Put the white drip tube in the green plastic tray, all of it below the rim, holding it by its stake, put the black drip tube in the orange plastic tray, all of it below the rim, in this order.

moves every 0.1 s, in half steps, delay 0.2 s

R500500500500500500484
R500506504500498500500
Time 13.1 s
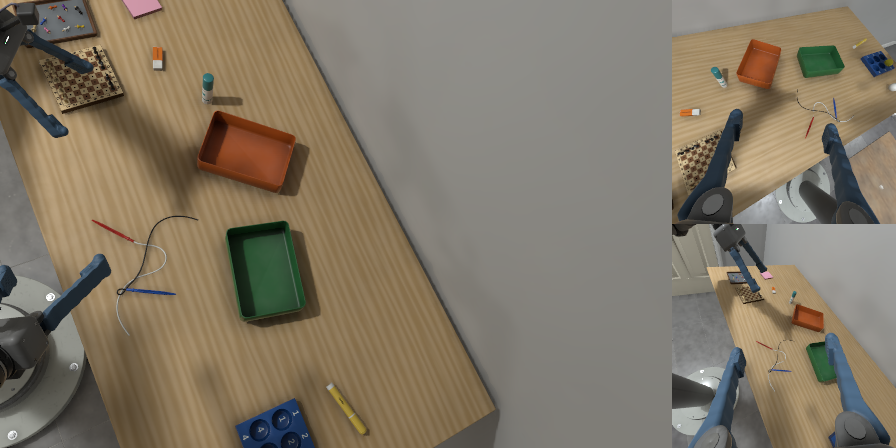C566 R451701303519560578592462507124e443721193 L439731386564576487486495401124e348726445

R501516508498496502466
R500536520496490502500
R500558532494482504460
R499582544492474507468
R500600554488470507473
R501612560488466507500e505548544
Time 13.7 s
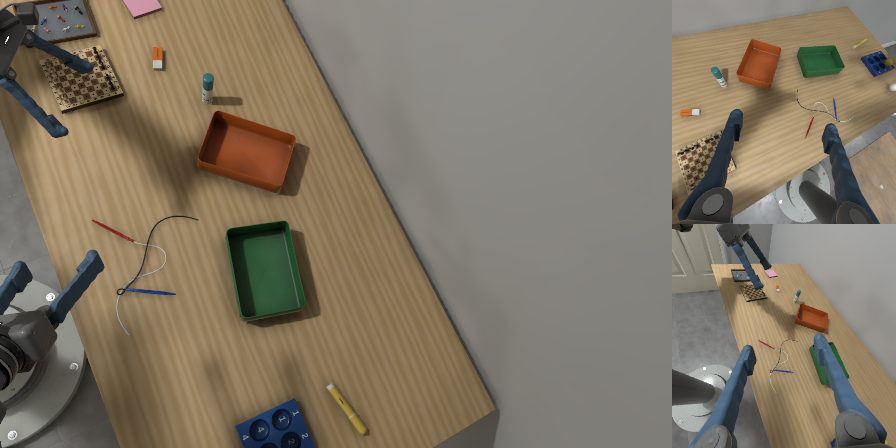C566 R451706306514561578592464512084e443724195 L439731386564576487486495401124e348726445

R499618562487464509482e508548552
R501620562489464509500
R499620562487464509486
R499620562487466509500
R499620562486464507500
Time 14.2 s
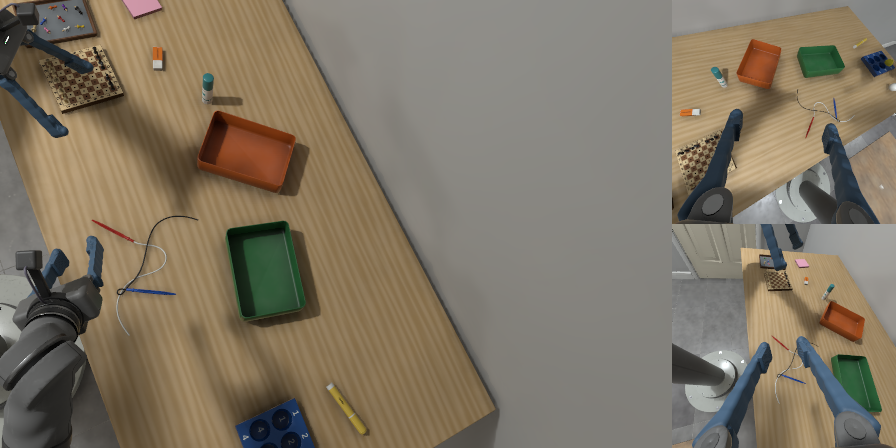C566 R451729318491568573588472538040e444733204 L439731386564576488486495401124e348726445

R501620562486464507500
R501620560486464507500e518522581
R501620560486464507500e519516589
R500620558484462507500e519510597
R500620556484460507500
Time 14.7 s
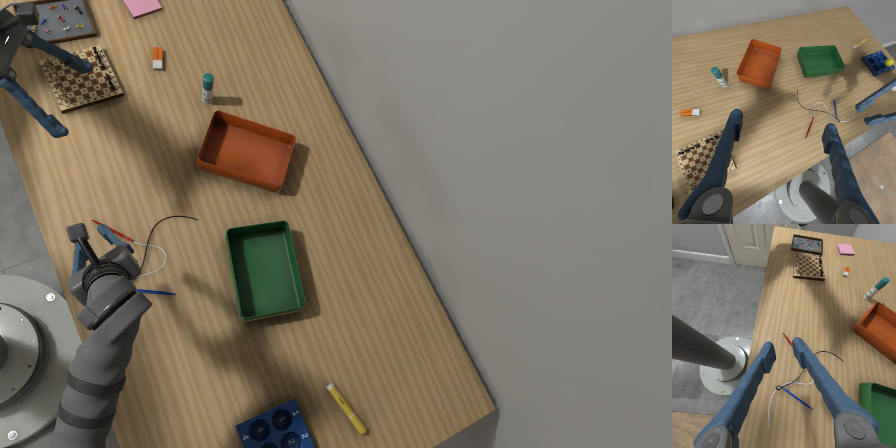C566 R451754331468573561576482562027e448739218 L439731386564576488486495401124e348726445

R502620556484460505500
R502614550484462505500
R501602546486466503500
R503580536488472503500
R502558526492480501500
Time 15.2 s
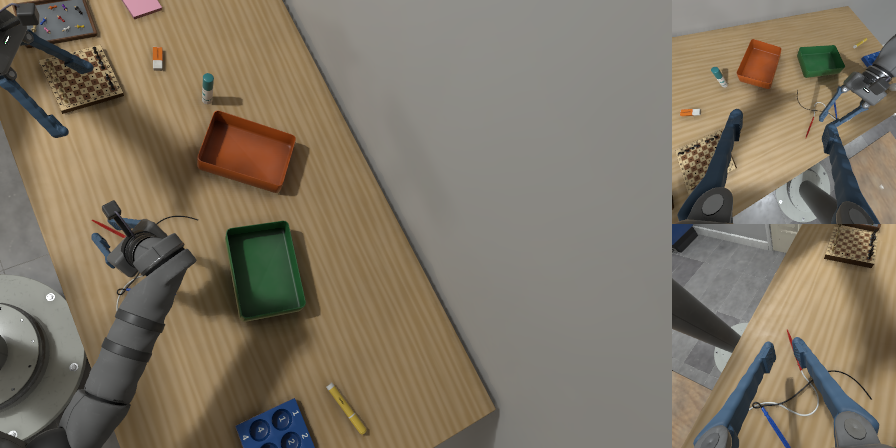C566 R451780343448575540555494583027e453739241 L439731386564576488486495401124e348726445

R503534514494488500500
R501518508
R500506502
hold
hold
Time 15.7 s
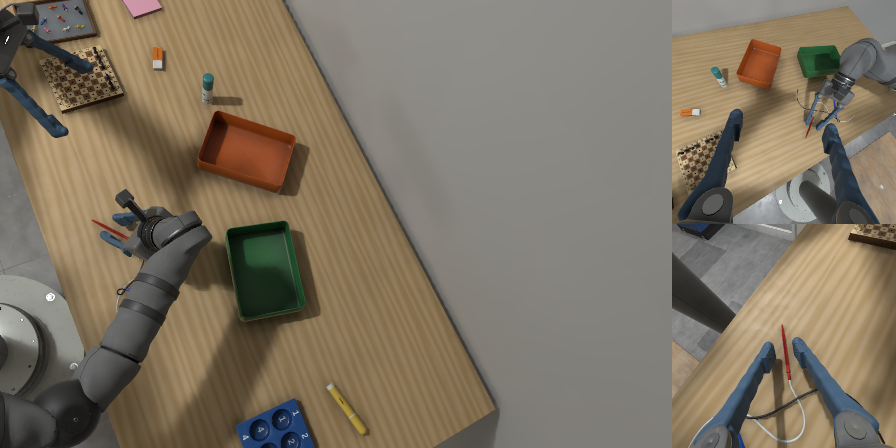C566 R451792349441576527542501591027e453737256 L439731386564576487486495401124e348726445

hold
R502502500
R502506500
R502510500
R502514498502502498500
R502514498
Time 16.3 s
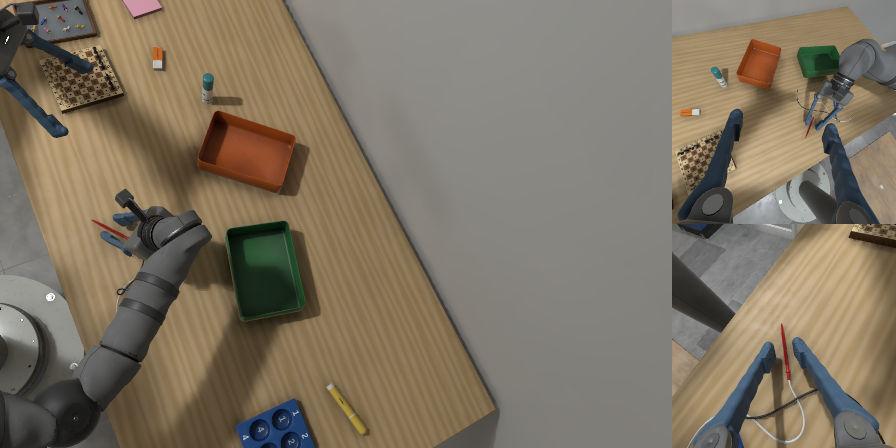C566 R452792349441576527542500591027e453737256 L439731386564576487486495401124e348726445

R502514498
R500514500
R500516500
R500516500
R500500500
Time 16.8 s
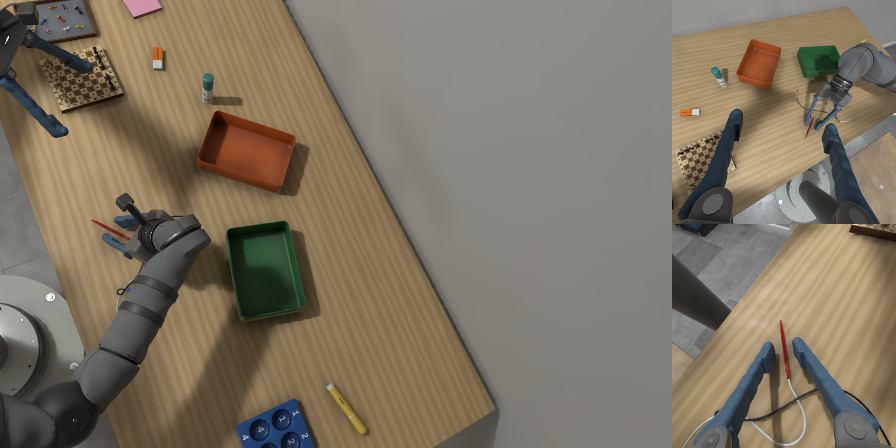C566 R452795348442577528543499590027e453738255 L439731386564576487486495401124e348726445

hold
hold
hold
hold
hold
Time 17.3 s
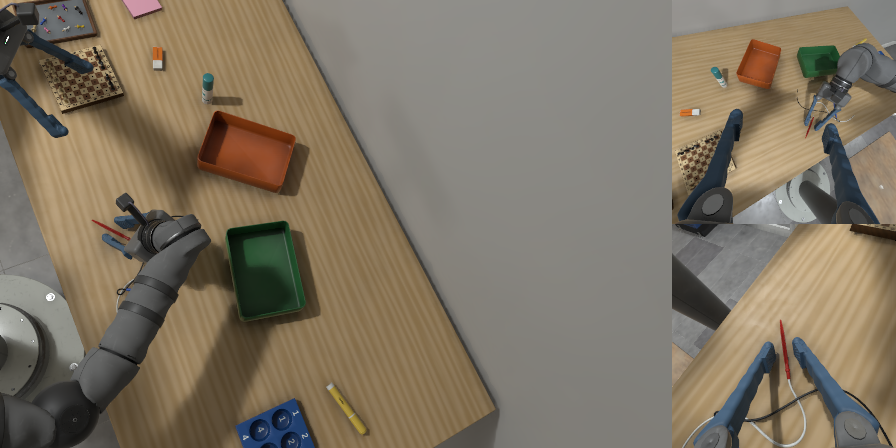C566 R452795348442577528543499590027e453738255 L439731386564576487486495401124e348726445

R500504500
R500506500500500500480
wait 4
R500504502500500500497
hold
R500502500500500500500
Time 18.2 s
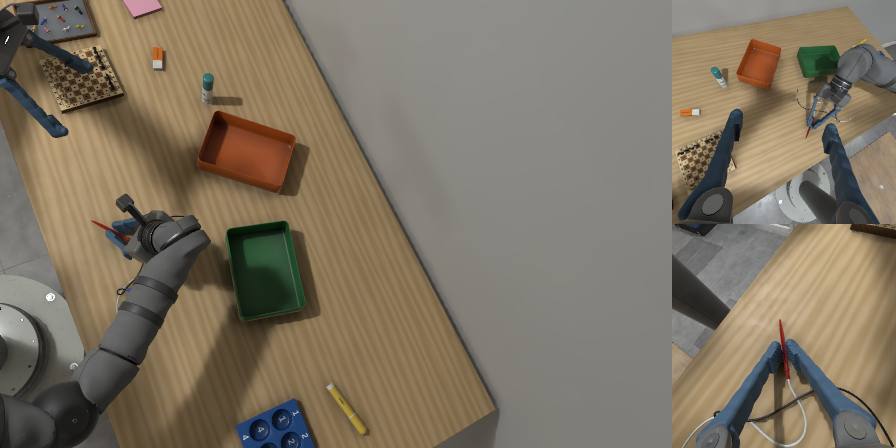C566 R452796348442577528543499590006e453738255 L439731386564576487486495401124e348726445

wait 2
R496500500
R490496501500498500500
R476490502
R462484505
R446478506500500502500
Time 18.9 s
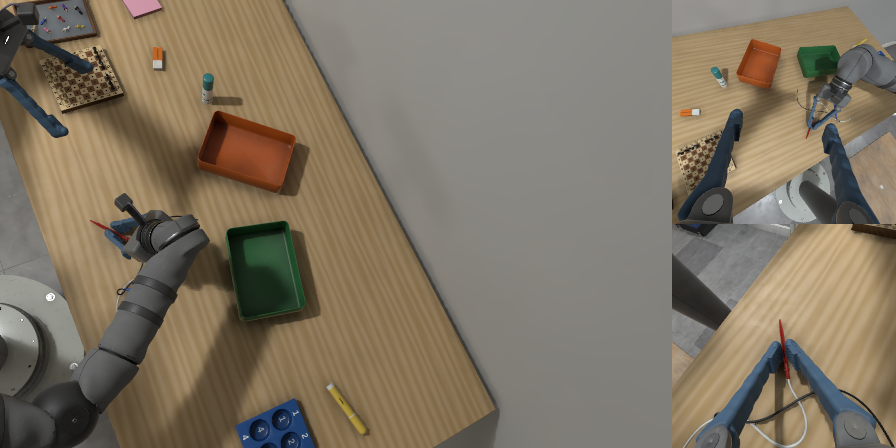C566 R451795348442577528543500590004e453738255 L439731386564576487486495401124e348726445

R438470507500502502500
R442456504500508502500
R454440505500516502500
R476416504500528502500e497506462
R496394504502536502500e501502458
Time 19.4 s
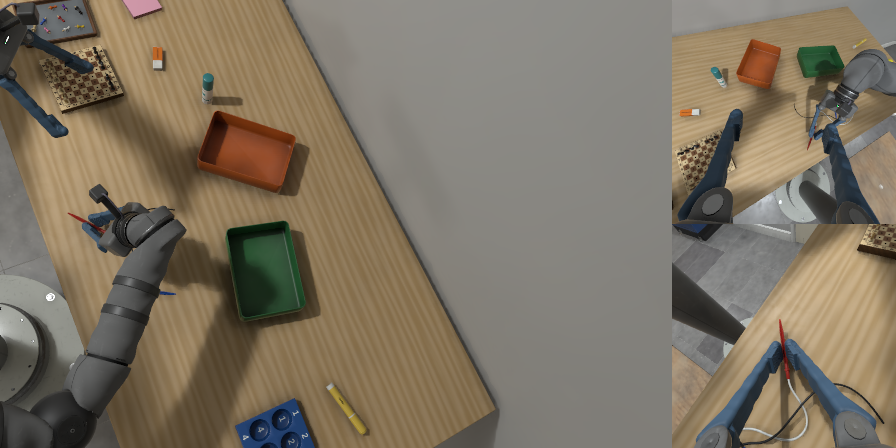C566 R440789350443577529545500589004e452740252 L439731386564576487486495401124e348726445

R510378503502544504500
R518372503502546504500
R522368502502548504500
R526370502502548504500e510478479
R534378503502548504500e511476485
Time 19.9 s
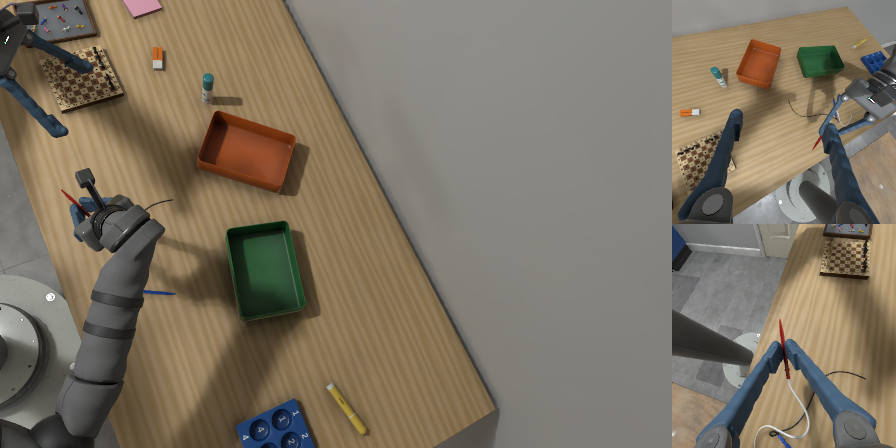C566 R440766350453576545568500573004e452740244 L439731386564576487486495401124e348726445

R548390504502548502500e514474493
R573410505502544502500e514470495
R595432507502542502500e514472497
R617452507502540502500e512472499
R631464508502538500500e512474503
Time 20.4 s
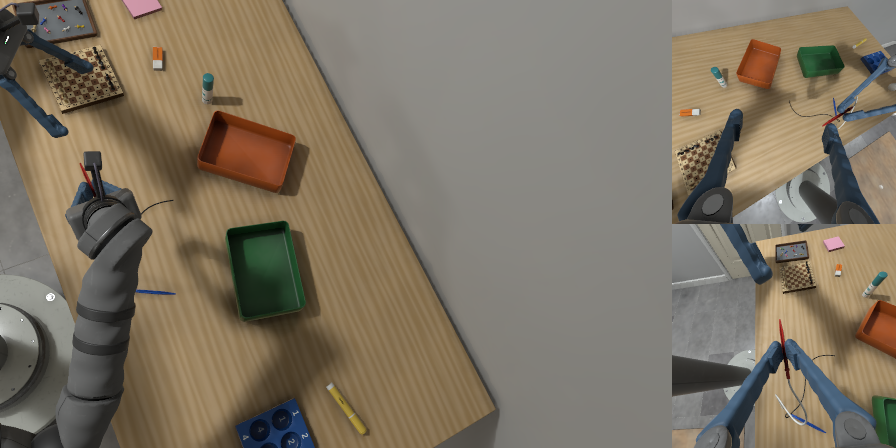C566 R450742351470575559589500545004e455734240 L439731386564576487486495401124e348726445

R637472508502538500500
R641474509502538500500
R641476509502538500500
R643474509504538498500
R643474507502538498500e510470527
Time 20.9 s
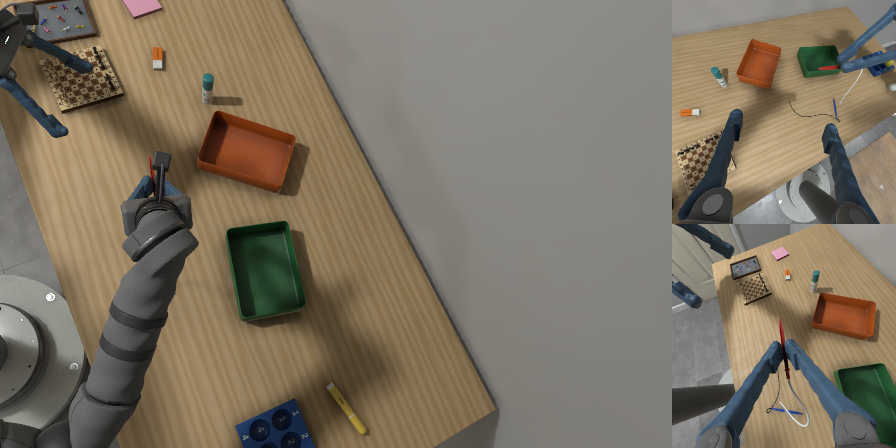C566 R478735353487573567598501519004e458728241 L439731386564576487486495401124e348726445

R643476507502538498500
R643476507502538498500
R643476507502538498500
R643476507502540498500
R641476507502540498500
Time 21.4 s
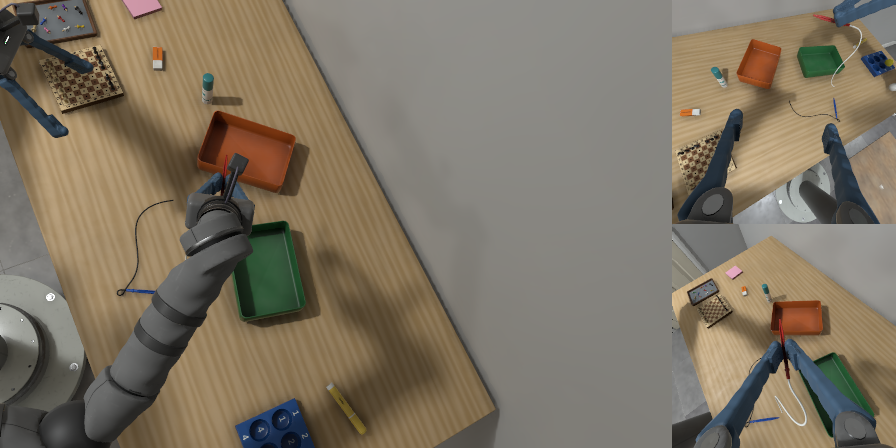C566 R508730354505572569600501492004e461720248 L439731386564576488486495401124e348726445

R629478506502536498500
R615480505502532498500
R589484503502524496500e498462552
R562490503500518496500
R534496503
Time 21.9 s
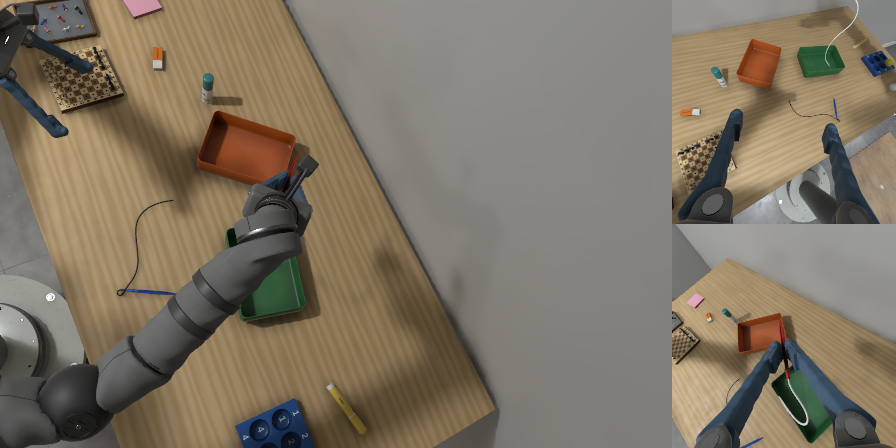C566 R536725355521572566595502468004e463708259 L439731386564576488486495401124e348726445

hold
hold
hold
R500500500
hold
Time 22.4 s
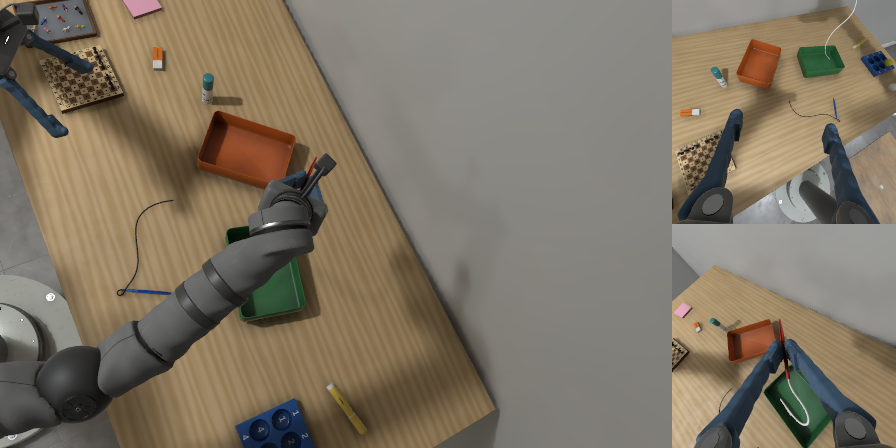C566 R542724356526571565593500462004e462704265 L439731386564576487486495401124e348726445

hold
hold
hold
hold
hold
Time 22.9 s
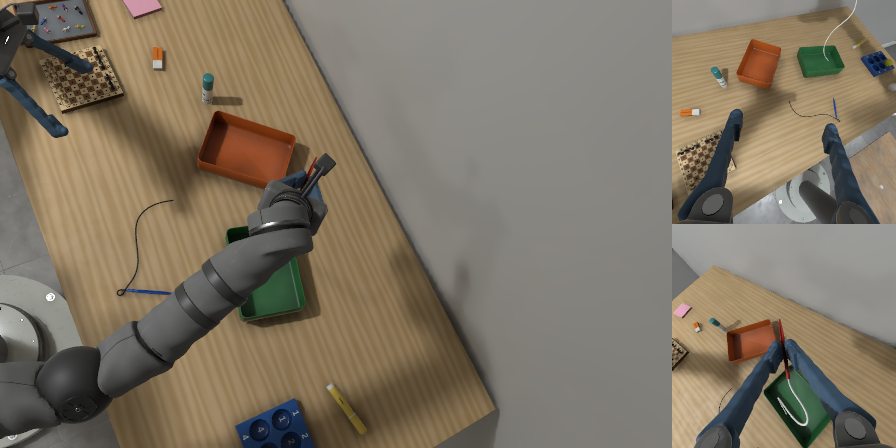C566 R542724356527571565593500462004e462705265 L439731386564576487486495401124e348726445

hold
hold
hold
hold
hold
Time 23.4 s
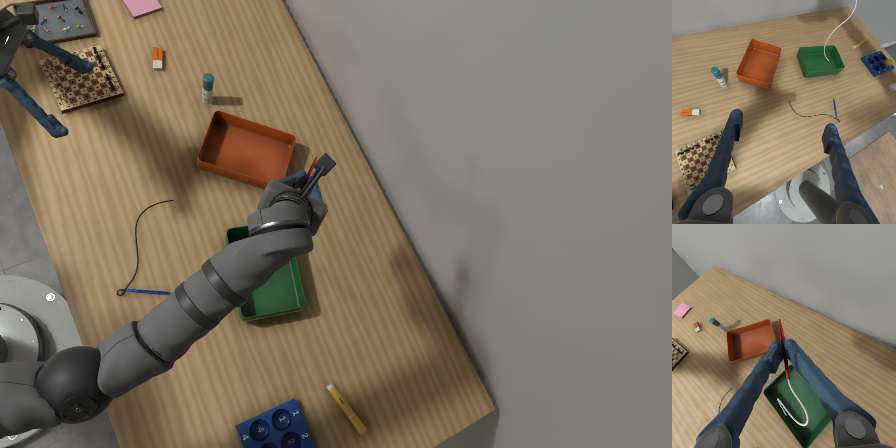C566 R542724356527571565593500462004e462705265 L439731386564576487486495401124e348726445

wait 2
R502508502502502500500
R504520506
R509538509502504500500
R511556513504504498500
R515572513504504498500
R519586509506504498500
R522588498
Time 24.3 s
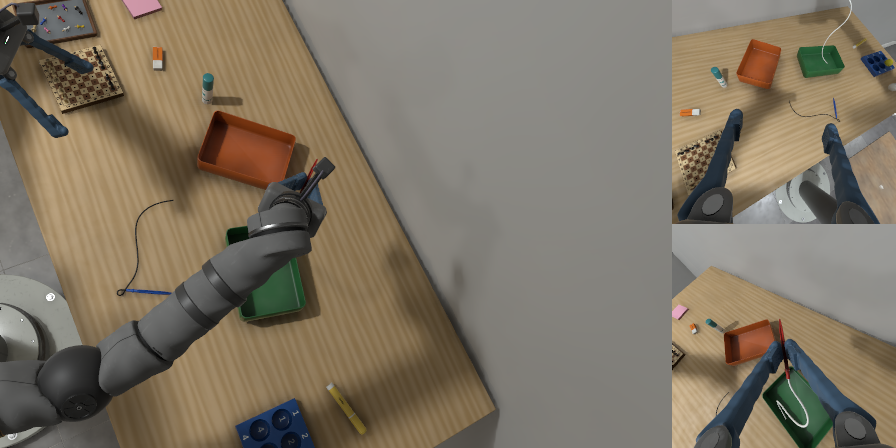C566 R543729357528570565592500461004e462708265 L439731386564576487486495401124e348726445

R521586484
R522580466502498498500
R521576454
R514576449502496500500
R508572449500494500500
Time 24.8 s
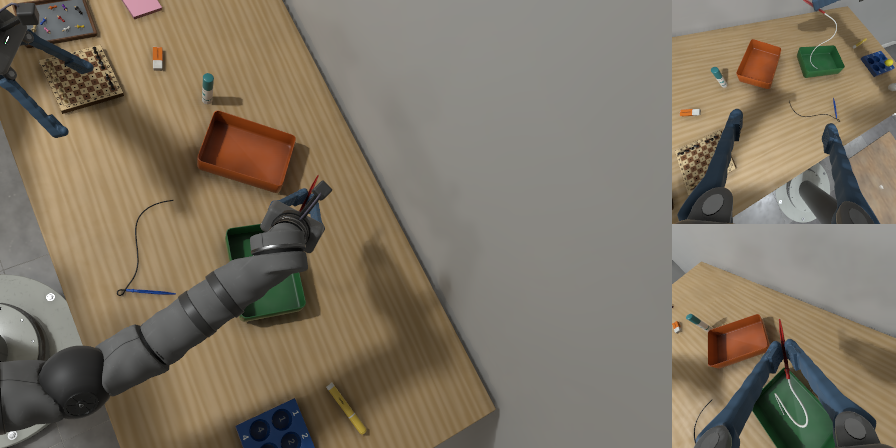C566 R547747356529568567591500460004e460716266 L439731386564576487486495401124e348726445

R494572450500494500500
R484570453500494500500e487558457
R470570454500494500500e480570447
R462568455500494500500
R459568457
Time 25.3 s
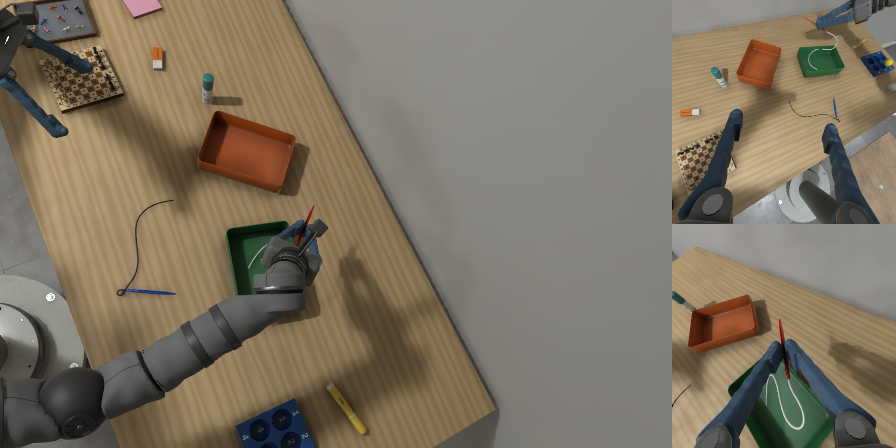C566 R547764344527568568593500463004e457728256 L439731386564576487486495401124e348726445

R459568461500496500500
R466568469500496500500
R474568476
R485566485500496502500
R491564493
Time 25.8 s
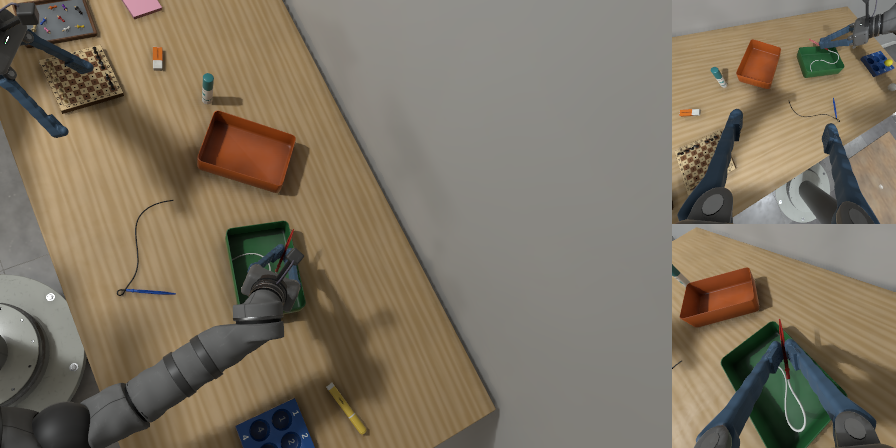C566 R540777336525568569594499466004e453739247 L439731386564576487486495401124e348726445

R498558498
R498552500500500500500
R500538500
R500526500
hold
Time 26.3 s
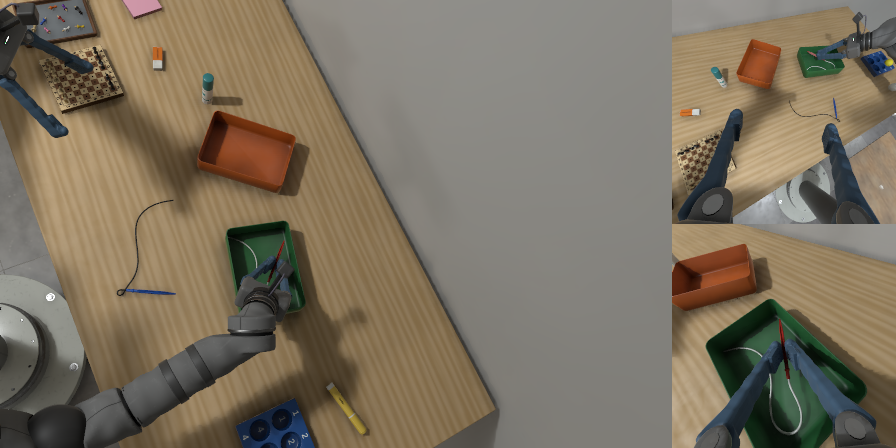C566 R538790335524568569595500468004e450743247 L439731386564576487486495401124e348726445

R500506500
hold
hold
R500500500500500500516
hold
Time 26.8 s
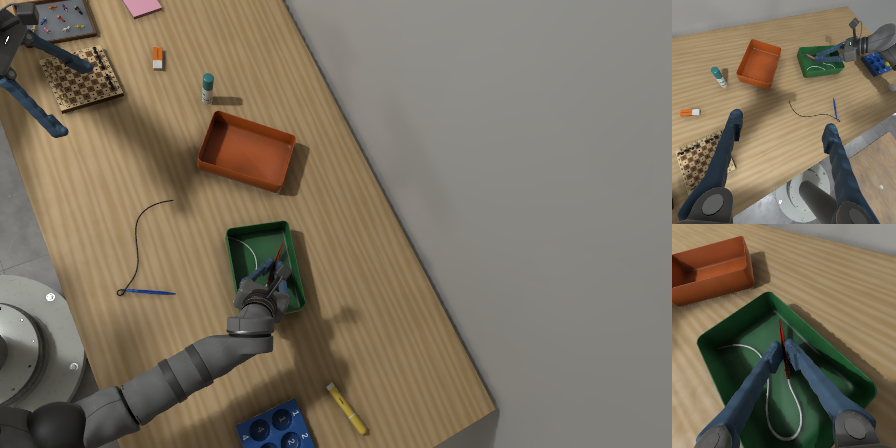C566 R538793335524568569595500467004e450744248 L439731386564576487486495401124e348726445

hold
hold
hold
hold
hold
hold
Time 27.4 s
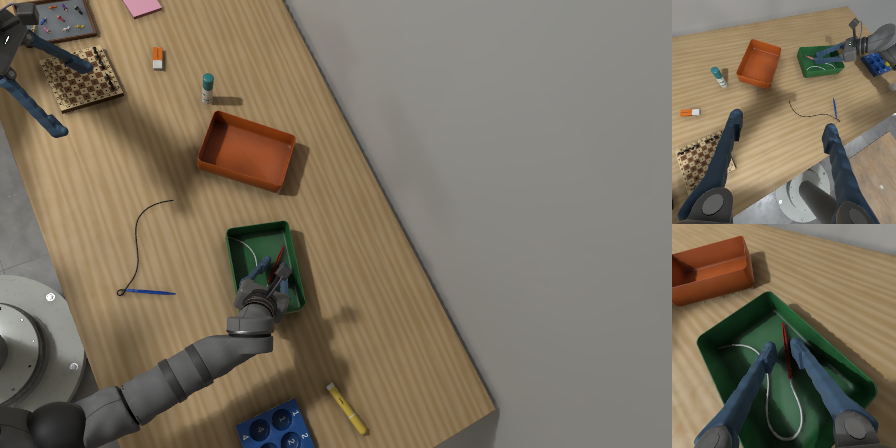C566 R538793335524568569595500467022e450744248 L439731386564576487486495401124e348726445

R500492494 L506506494500500500484
R497482488 L515514485500500500468
R492464477 L528528470502498502500
R487448465e496504450 L539540457502496502460
R480430451500504500500e493504432 L545556438502496504460
R475418440500508502500e490502419 L546566422504496504460
R467412430498516502500e485502407 L543574410504494504473
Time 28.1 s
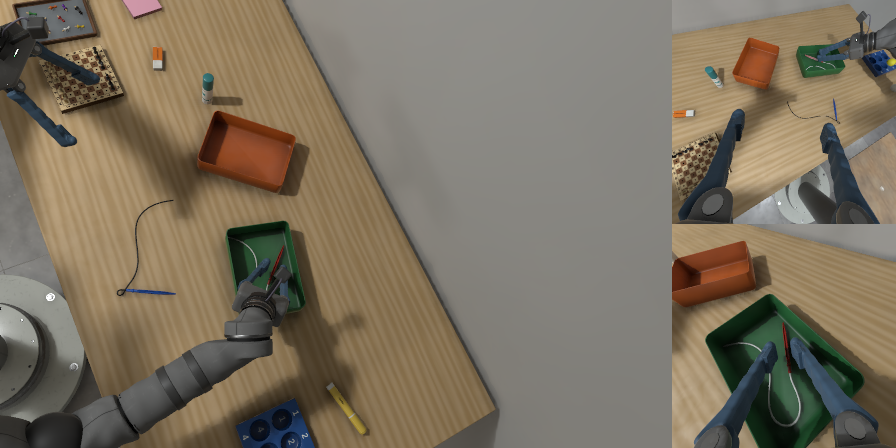C566 R537788331524568569594500467022e450744243 L443735382564576488487496401108e354729443

R460410425498524504500 L539576405504494504472
R452412417496534504500 L535578403504494502500e576564420
R447414414496540504500 L535578403504494502486e570564415
R450422418496540504500 L539580405504494504500e563564409
R455434429496536504500 L543580404504494504500e557558405
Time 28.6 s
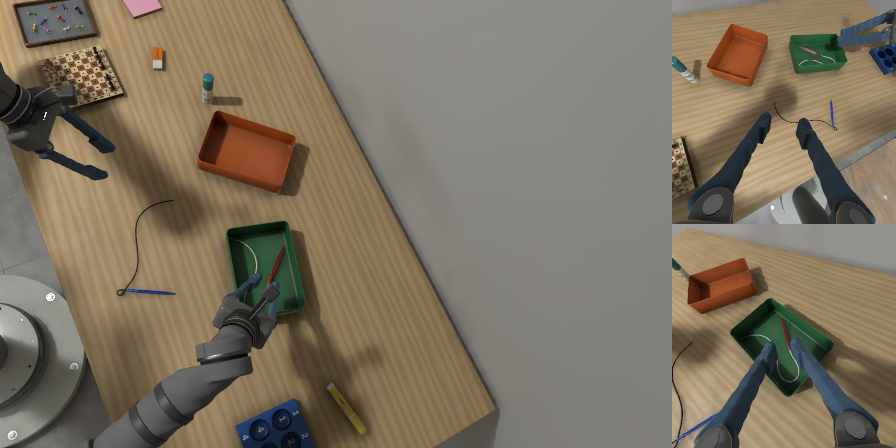C566 R530770317533569564589500454022e446745224 L452750364562578493491498400041e372741429

R466450446498528504500 L545580404e549554406
R477466464498518504500 L545578406502496502500e541548407
R488480479 L545580406502496502500
R495492490500504502500 L545580406500496502500
L543582406
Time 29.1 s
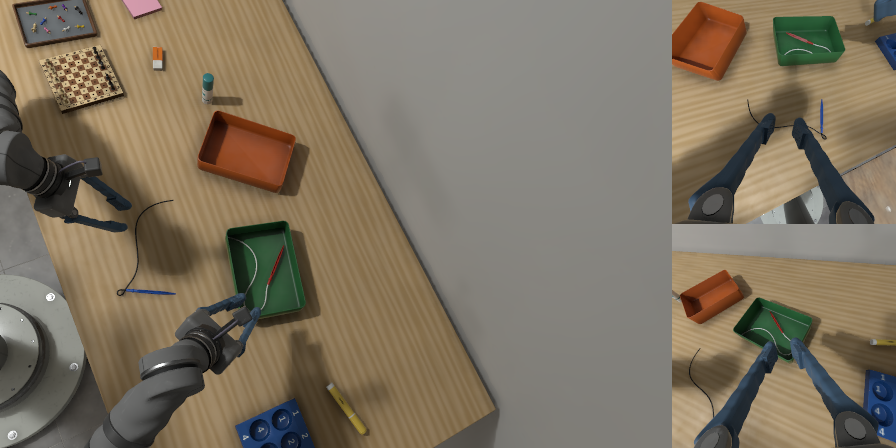C566 R521757303545572553575501434022e442743209 L461767344560580497495500400028e384753410

R500500500 L541578409498498500500
L538572417498498500500
L533562427
L524548446
L517534463
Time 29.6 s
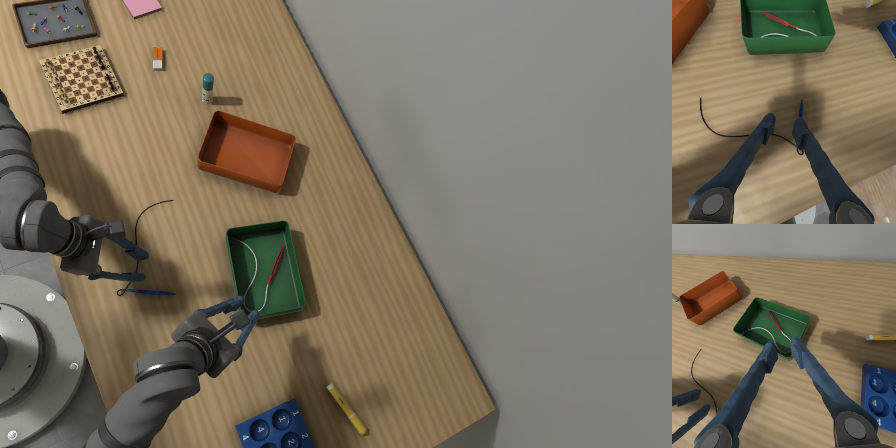C566 R520756302546572552574502433022e442742208 L470784324558581499497501400028e391759392

L509518481
L503508492
hold
hold
hold
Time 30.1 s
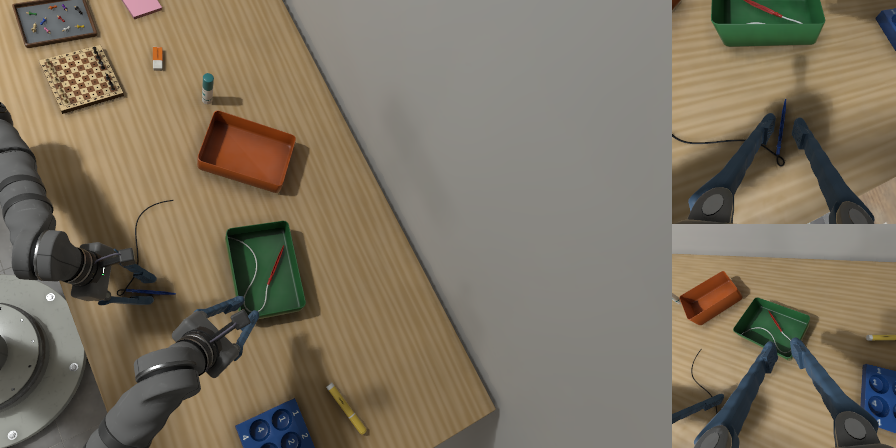C566 R520756302546572552574502433022e442742208 L473791317559581499498500400028e393760386

L504514502
L506526502
L504532502
L502528500
L500518500
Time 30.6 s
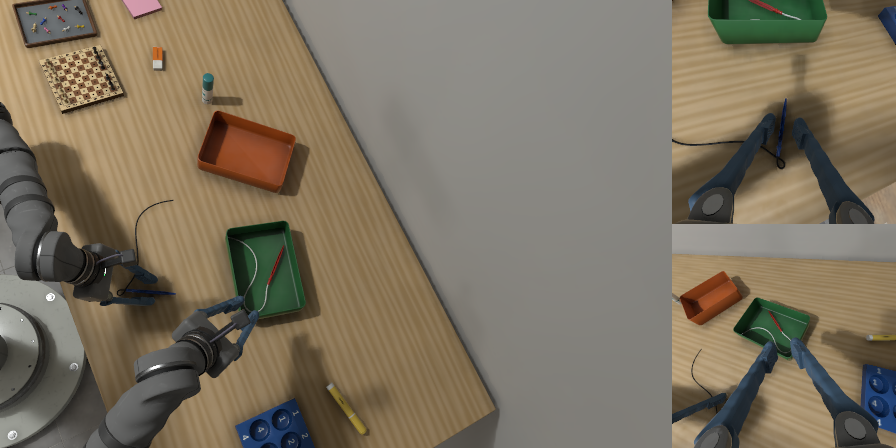C566 R520756302546572552574502433022e442742208 L474793317559581499498500400028e392760386

hold
L500508500500500502490
L500508500500500502490
L500508500500500502490
L500508502500500500485
hold
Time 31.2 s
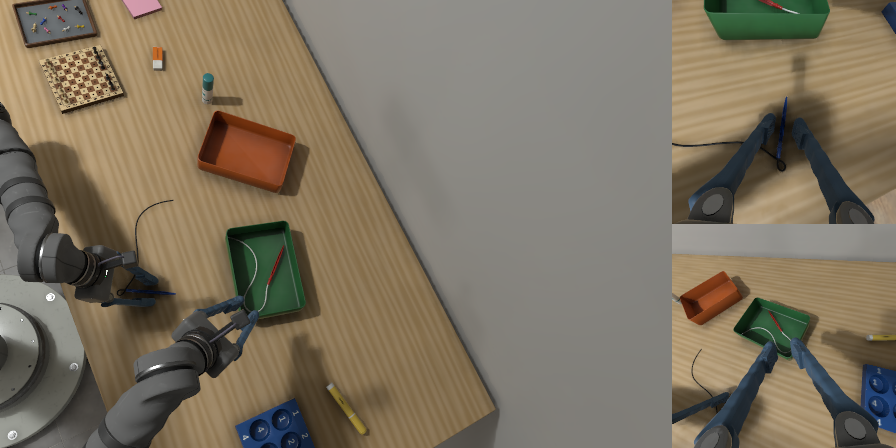C566 R520756302546572552574502433022e442742208 L474795317558581499498500400023e392761386

hold
hold
hold
hold
L502506502500500500497
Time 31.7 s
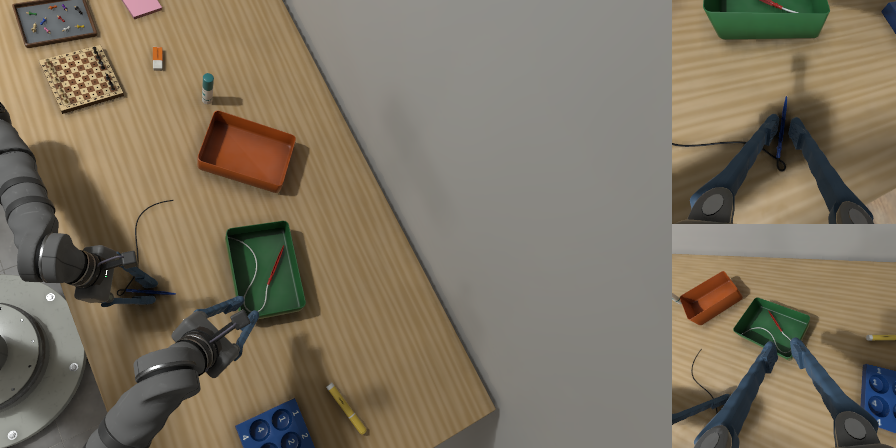C566 R520756302546572552574502433022e442742208 L474796316559581499498500400007e392761386

hold
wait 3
L500498502
L502490502
L507470508e506496498
L511448513e512490499
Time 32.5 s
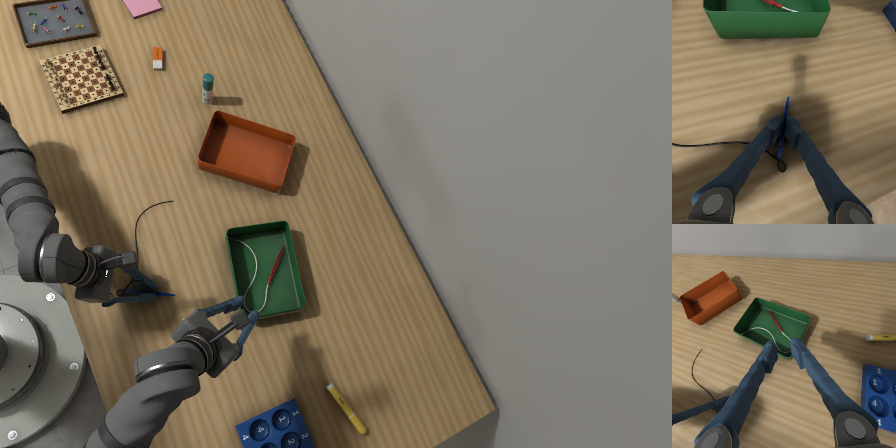C566 R520756302546572552574502433022e442742208 L474796317558581499498500400005e392761386

L520426523
L531412534500502500500
L540402545
L544398553500504498500
L548394555
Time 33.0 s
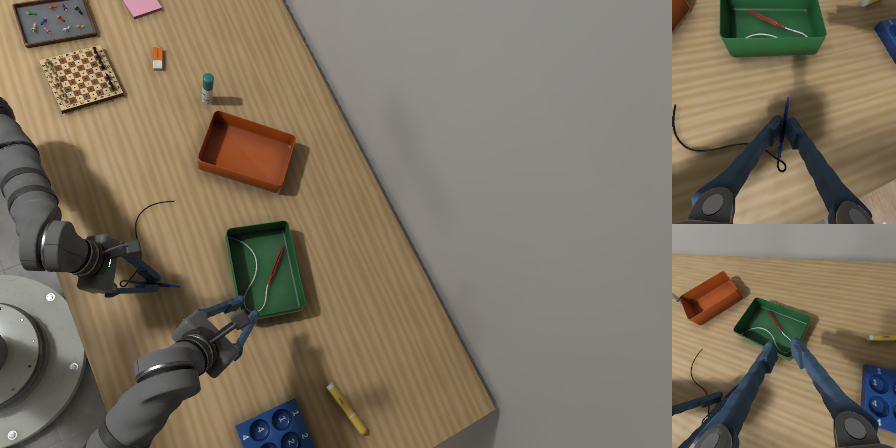C566 R520756302546572552574502433022e442742208 L477785320559581498497500400005e395758387

L548394557500504498500e534446528
L551394558e534442524
L551394558500502498500e532440524
L551396560500502498500e532438526
L553400562500504498500e528438524
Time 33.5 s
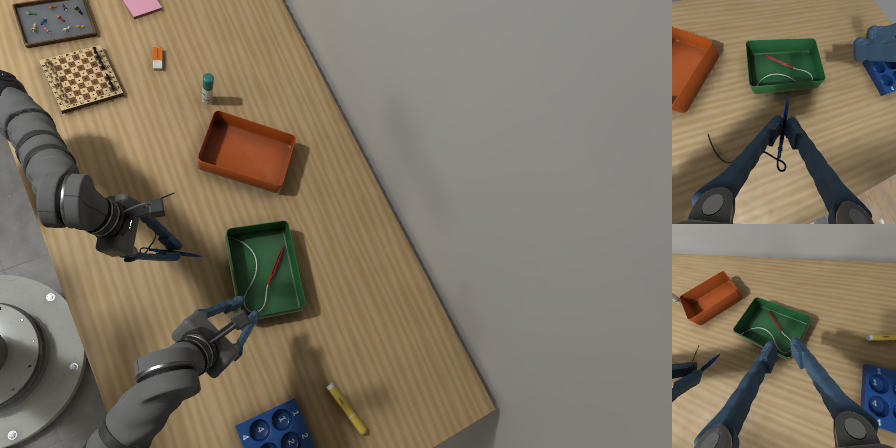C566 R520756302546572552574502433022e442742208 L487763331559580497495500400005e402747393

L557408568
L562420574500504498500
L568432581500502496500
L573442587500502496500
L575448591500502496500
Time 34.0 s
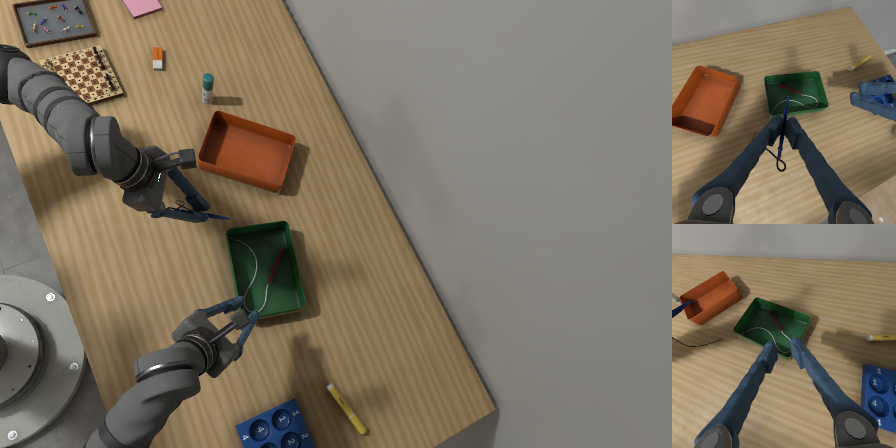C566 R520756302546572552574502433022e442742208 L499742345560580495492500400005e408733398

L577450592500504496500
L577450592
L577452590502504496500e520450496
L568458583
L560464572
